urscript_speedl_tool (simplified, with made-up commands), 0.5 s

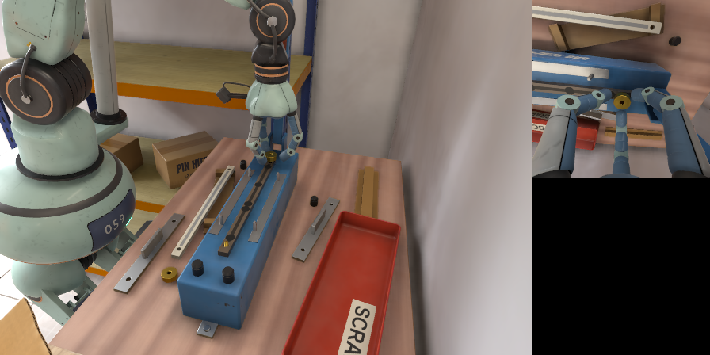R 11 347 629, 0 100 0, 63 0 78, 34, tips 0 -24 146, 21 13 147, -22 13 147. Base. Camera 453, 0 54 84, 100 -1 0

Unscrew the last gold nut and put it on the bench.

speedl(in_tool([0.000, 0.000, -0.001, 0.00, 0.00, 0.04]), a=5)
rq_move(213)
set_thumb([0.000, 0.008, 0.000])
set_index([-0.010, -0.006, 0.000])
set_middle([0.009, -0.005, 0.000])
set_base([0.000, 0.000, 0.000])
